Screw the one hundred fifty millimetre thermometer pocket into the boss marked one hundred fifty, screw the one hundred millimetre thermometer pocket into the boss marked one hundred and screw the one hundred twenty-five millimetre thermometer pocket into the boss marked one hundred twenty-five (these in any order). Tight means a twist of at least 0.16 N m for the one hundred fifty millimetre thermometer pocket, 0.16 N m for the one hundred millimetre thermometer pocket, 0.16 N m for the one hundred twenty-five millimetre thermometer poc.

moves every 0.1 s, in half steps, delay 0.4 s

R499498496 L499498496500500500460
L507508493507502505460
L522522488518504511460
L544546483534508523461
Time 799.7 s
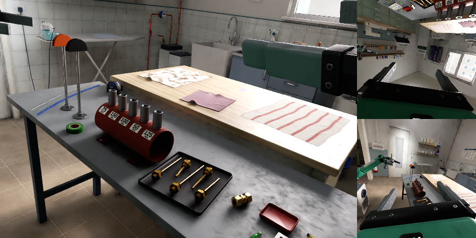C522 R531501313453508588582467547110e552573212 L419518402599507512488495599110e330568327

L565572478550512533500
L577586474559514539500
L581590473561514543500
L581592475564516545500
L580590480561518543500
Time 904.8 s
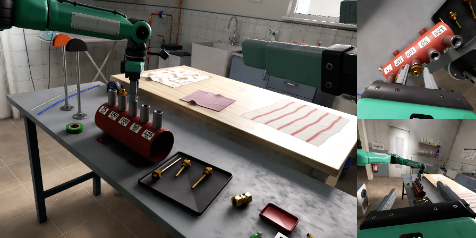C522 R531501313452508588582467547110e552573211 L472576462500600500513500401039e397509407

L499498496500376500500
L499496496502376500500e506498501
L499496496502378500500
L500494498502378500500
L500498498500376500500e510500500
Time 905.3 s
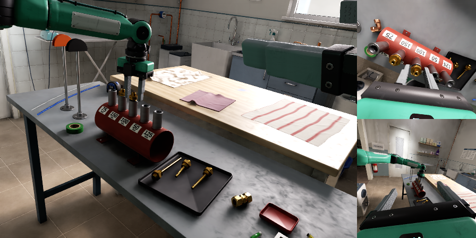C522 R531501313453508588582467547110e551572211 L472576462500600500595500469039e397509407

L499498496500378500500
L499496496502390500500
L499496496502408500500
L499498496500444500500
hold
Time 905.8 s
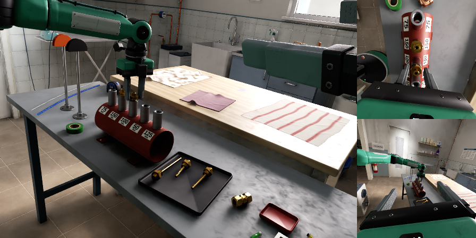C522 R531501313453508588582467547110e552573211 L472576462500600500570500572039e397509408

hold
hold
L500496498502536498461
L500496498502572498500e504496501
L498498498500600500500
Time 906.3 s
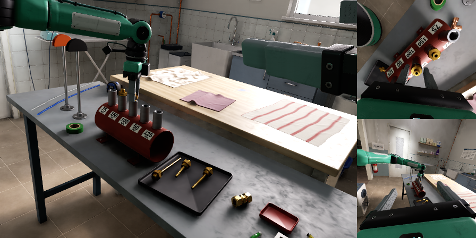C522 R531501313453508588582467547110e552573211 L472577462500600500511500599039e397509407

L498498498500614500500
L500498498500620500500e508500501
L500498500500624500500
L500496500500624500500
L500496500502624500500e506500501
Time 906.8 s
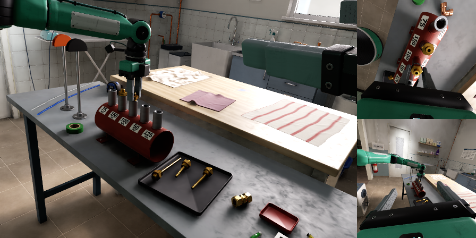C522 R531501313453508588582467547110e552573211 L472576462500600500553500585030e397509407

L500496500502624500500
L500496500502622500500
L502496500500622500500e510500500
L502496500500624500500
L502496500502624500500
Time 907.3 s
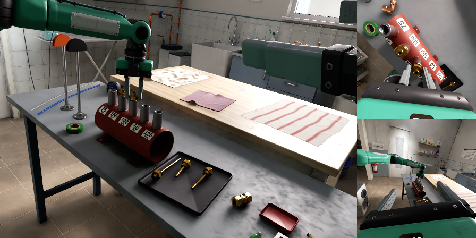C522 R531501313452508588582467547110e552573212 L472577462500600500600500491030e396509407

L502496500502624498500e509500503
L502496500500624498500
L502496498500624500500
L504496497500624500500e506500499
L504496497500620500500
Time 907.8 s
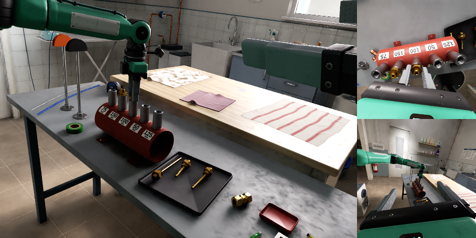C522 R531501313452508588582467547110e552573212 L472577462500600500536500407030e396509407

L504496497500610500500
L501496496500588498510
L501496496500522498509e506498501
L501496496500452500500
L500496498500406500500
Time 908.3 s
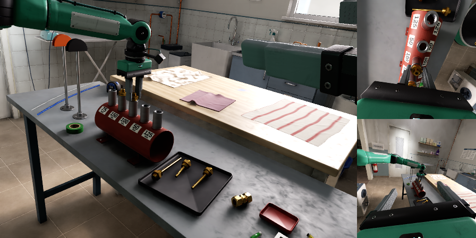C522 R531501313453508588582467547110e552573212 L472577462500600500432500427030e397509408

L499496496500386500500
L498498498500378500500e508498501
L499498496500376500500
L499496496500376500500
L499496496500376500500
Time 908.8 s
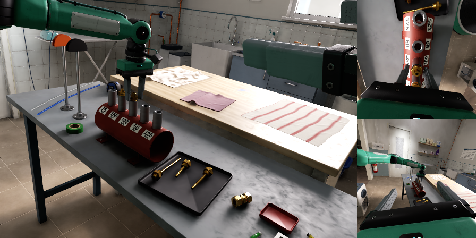C522 R531501313453508588582467547110e552573211 L472576462500600500431501428039e397509407

L500498498500378500500e506498499
L500498498500378500500
L500496498500378500500
L499496496500376500500e508498501
L499496496500376500500
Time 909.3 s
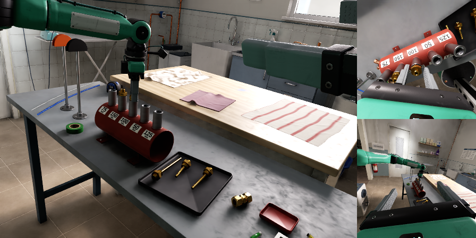C522 R531501313452508588582467547110e552573211 L472576462500600500535500406039e396509407

L499496496502376500500
L499498496502378500500
L499498496500378500500e508500501
L500498498500378498500
L500496498502378500500
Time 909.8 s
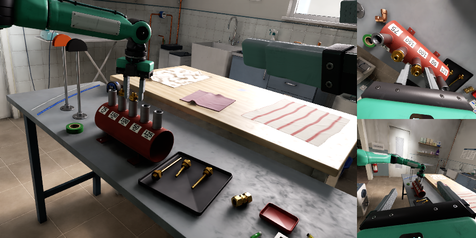C522 R531501313453508588582467547110e552573211 L472576462500600500600500490039e397509408

L499496496500388500500
L499496496500408500500e508496501
L500496498500446500500
L500496498502480500500
hold
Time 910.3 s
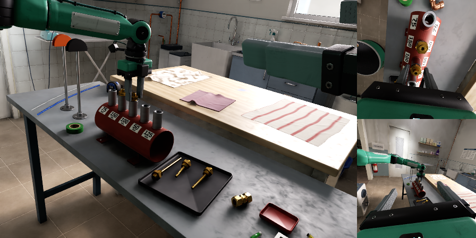C522 R531501313453508588582467547110e552573211 L472577462500600500553500585039e397509407

hold
L499498496498534500461
L499498494498572500500
L501498494500600500500
L499498496500616498500
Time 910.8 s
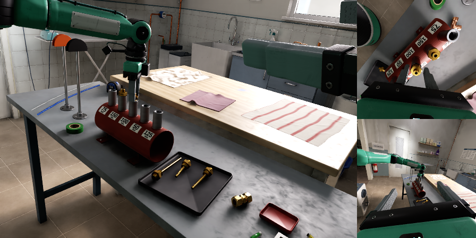C522 R531501313453508588582467547110e552573211 L472577462500600501511499599039e397509407

L499498496500622498500e506498501
L499498496500622500500
L500498498500624500500
L500498498500624500500
L500496498500622500500e512498502
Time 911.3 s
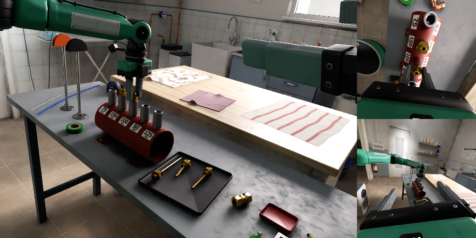C522 R531501313452508588582467547110e552573211 L472577462500600500570500572029e396510407

L502496498500622500500
L502496498500624498500
L502496498500624498500e508502501
L502496498500624498500
L501496496500624498500
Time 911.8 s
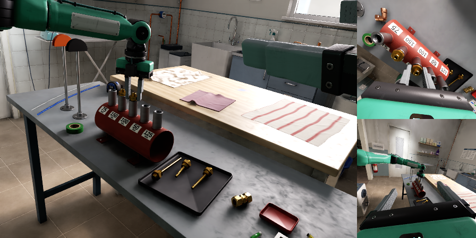C522 R531501313453508588582467547110e552573211 L472577462500600500595500469029e397509407

L499496496500624498500e506498501
L499496496500622498500
L499496496502624500500
L499496496502622498500
L500496498500610498500e504498499
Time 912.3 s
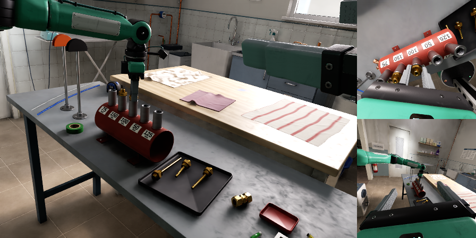C522 R531501313453508588582467547110e552572211 L472577462500600499513499401028e397510407

L500496498500588498513
L500496498500522500500
L500496498500452500500
L499498496500404500500
L499498496500384500500e508500501
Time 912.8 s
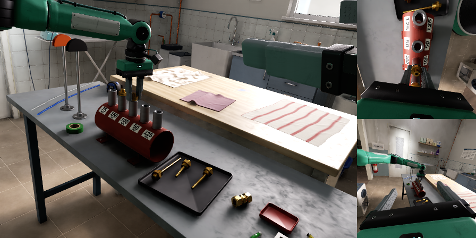C522 R531501313453508588582467547110e552573211 L472577462500600500419500441027e397509407

L499498496500378502500
L499496496500376502500
L499498496500378500500e506498501
L500496498502378500500
L500496498502376502500
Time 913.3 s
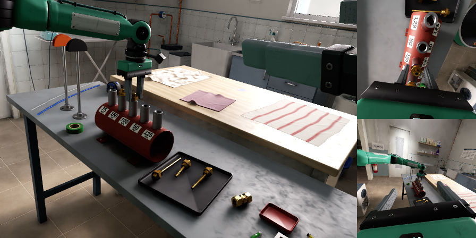C522 R531501313452508588582467547110e552573212 L472577462500600499449500414040e397510407

L499496496500376500500
L499496496500378500500e510500502
L497498496500378500500
L500496498500376500500
L500498498500376500500e508500501
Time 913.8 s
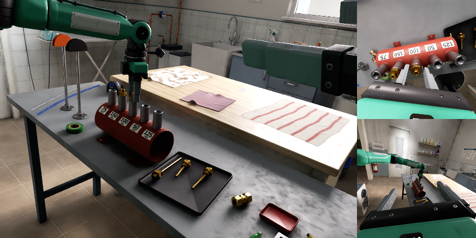C522 R531501313453508588582467547110e552573211 L472577462500600500555500417040e397509407

L500496498500376500500
L499496496500378500500
L499498496500378502500e510498500
L499498496500378502500
L501496496502390500500
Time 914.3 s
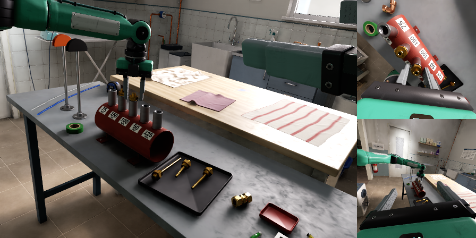C522 R531501313453508588582467547110e552573211 L472577462500600500599500513040e397509407

L499498496502408500500
L500496498500444500500
L500496498
hold
hold
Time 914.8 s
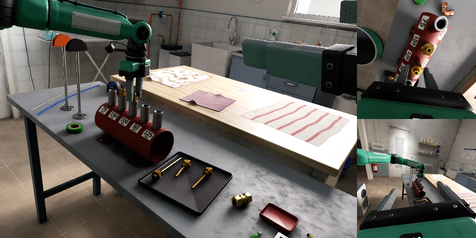C522 R531501313453508588582467547110e551572211 L472577462500600500535500594040e397509407

L497496496502536500461
L498496498502572500500e509496503
L500498498500600500500
L500498498500614500500
L500498498500622500500
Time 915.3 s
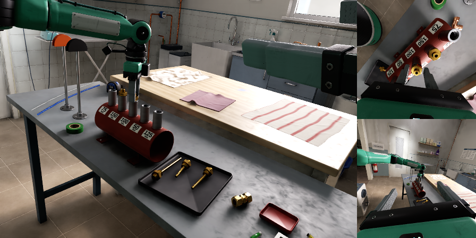C522 R531501313453508588582467547110e552572211 L472577462500600499511501599040e397509407

L500498498500624500500e508498501
L500498498500624500500
L500496498500622500500
L500496498500624500500e508500501
L500496498500624500500
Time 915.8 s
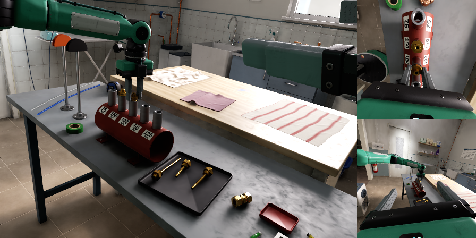C522 R531501313453508588582467547110e552573211 L472577462500600500584500555029e397510407

L500496498500624500500
L500496498500622500500e508502501
L500496498500622500500
L502496498500624500500
L502496498500624500500e508498501
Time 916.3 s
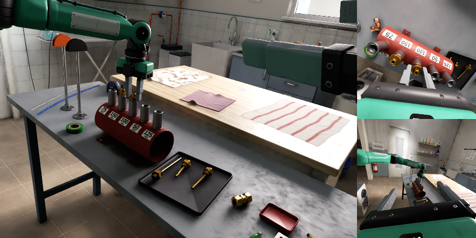C522 R531501313452508588582467547110e552572211 L472577462500600500586500448029e397509407

L502496498498624500500
L502496498498624500500
L501496496500622500500e504500499
L499496496500610500500
L499496496500588500511
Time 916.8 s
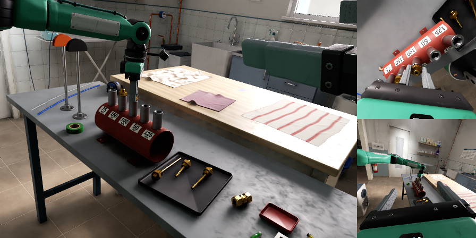C522 R531501313453508588582467547110e552573211 L472577462500600501491501400029e397509407

L499496496500522500500
L499496496500452500500
L500498498500406500500e510500500
L500498498500386500500
L500496498502378500500e510496502
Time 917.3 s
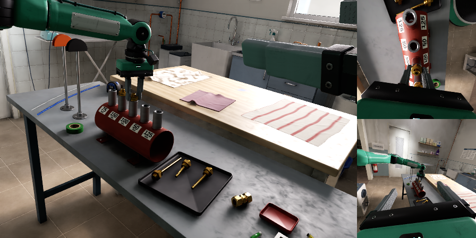C522 R531501313453508588582467547110e552573212 L472577462500600500411500454034e397509407

L499498496502376500500
L499496496500376500500
L499498496500378500500
L500498498500378500500e506498499
L499496496500378500500
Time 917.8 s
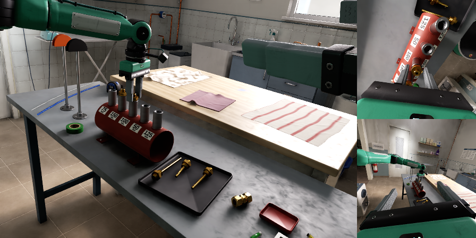C522 R531501313453508588582467547110e552573211 L472577462500600500469500405039e397509407

L499494496502378500500
L499496496502378500500e506500501
L498498498500376500500
L500496498500376500500
L501498496500376500500e506500499
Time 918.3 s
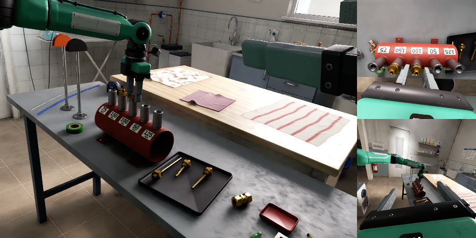C522 R531501313453508588582467547110e552573211 L472577462500600500572500431039e397509407

L499498496502378500500
L499496496502376500500
L499496496500380500500
L500496498500390500500e510498500
L500498498500408500500
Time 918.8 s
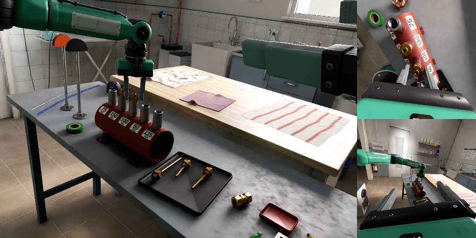C522 R531501313453508588582467547110e552573212 L472577462500600500594500534039e397509407

L499496496502444500500
hold
hold
L500498498500500500500
hold
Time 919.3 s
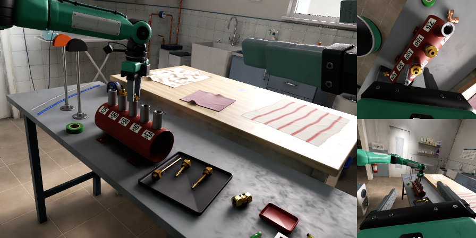C522 R531501313453508588582467547110e552572211 L472577462500600500520500598039e397509407

L500498498500502500461
L499496496500512500500
L500498498500528500500
L500498498500558500500
L500498498500588500500
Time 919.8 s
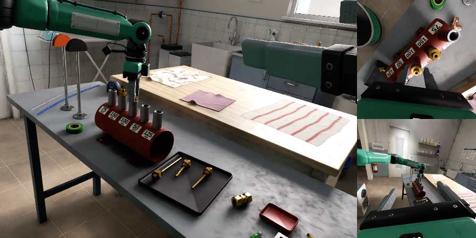C522 R531501313453508588582467547110e552573211 L472577462500600500511500599039e397509407

L500498498500602500500e510498502
L500498498500604498500
L500498498498604500500
L500498498500604500500
L500498498500606500500e506498499
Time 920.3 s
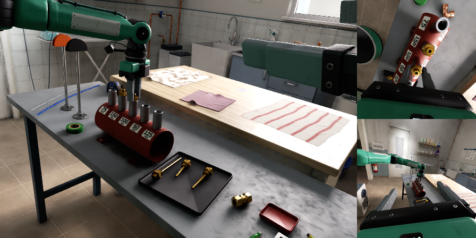C522 R531501313453508588582467547110e552573211 L472577462500600500549500587029e397510407

L500496498500604500500
L500496498500606498500
L500496498500606498500
L500496498500606500500e508496501
L500496498500604500500
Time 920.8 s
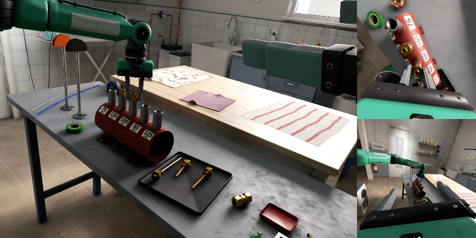C522 R531501313453508588582467547110e552573211 L472577462500600500599500511029e397509407

L500496498500606498500
L500496498500606498500
L500496498500606500500e508502501
L500496498500604500500
L500496498500604500500
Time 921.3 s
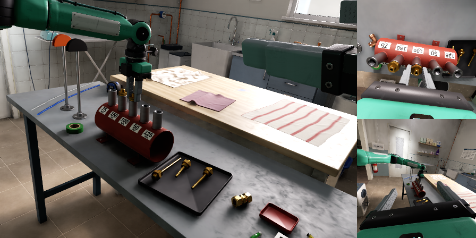C522 R531501313453508588582467547110e552573211 L472577462500600500566500425029e397509407

L500496498500606500500e508500501
L500496498498606500500
L500496498498602500500
L500496498500586500500e508496501
L500496498500566500500
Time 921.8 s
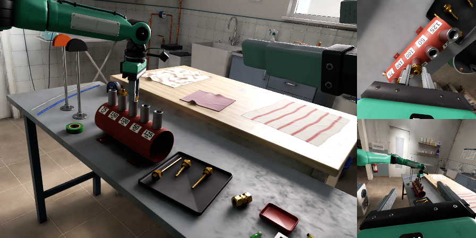C522 R531501313453508588582467547110e552573211 L472577462500600500477500403029e396510407

L500496498500536500500
hold
hold
hold
L500496498502512500500
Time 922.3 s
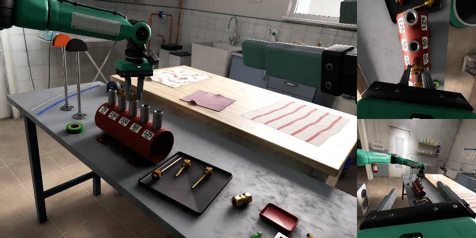C522 R531501313453508588582467547110e552573212 L472577462500600499413500450029e397509408

L500494498502526500500
L500494498500530500500
L500494498500528500500
L500494498500516500500
hold
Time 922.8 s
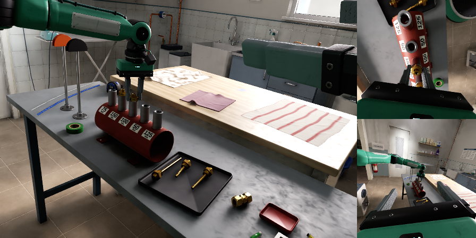C522 R531501313453508588582467547110e552573212 L472577462500600500409500459029e397509407

hold
L500494498502534500500
L500494498502570500500
L500494498500592498500e510496502
L500494498500594498500
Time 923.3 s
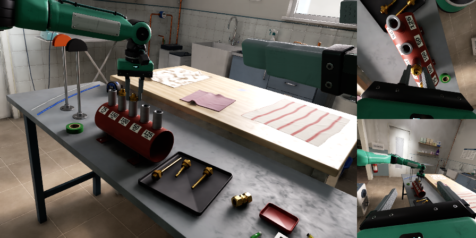C522 R531501313453508588582467547110e552573212 L472577462500600499403500476029e397509407

L500494498500582498500
L500494498500566498500
L500494498500552498500
L500494498500538500500
L499494496500524500500
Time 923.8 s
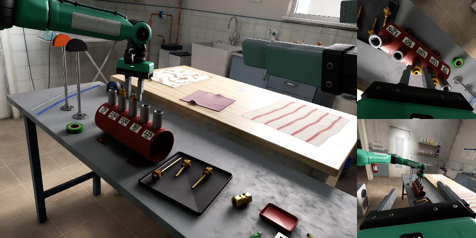C522 R531501313453508588582467547110e552573211 L472577462500600499406500534029e397509407

hold
hold
L497494496500500500510
L497494496500496500508
L499494496502482500500
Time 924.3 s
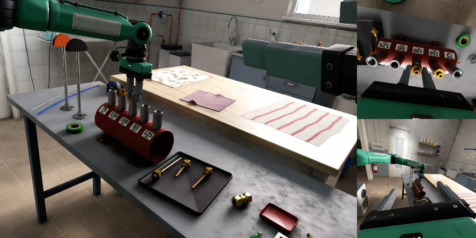C522 R531501313453508588582467547110e552573211 L472577462500600499427500569030e397510407

L501498496502466500500
L500498498500456500500e508496501
L500498498500456500462
L500496498500472500500
L499498496
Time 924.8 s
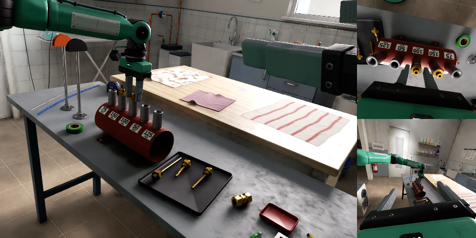C522 R531501313452508588582467547110e552573211 L472577462500600500424500565038e397510407

hold
hold
L499498496500510500500
L499498496500520500500
L499498496500526500500
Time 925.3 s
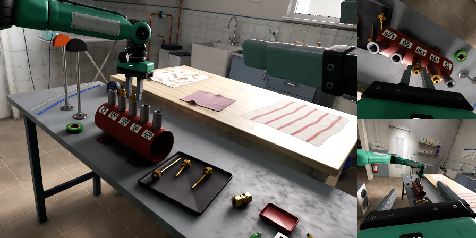C522 R531501313453508588582467547110e552573211 L472577462500600500409500541027e397509407

L499498496500526500500
L499498496500520500500
hold
hold
L500498498500502500510
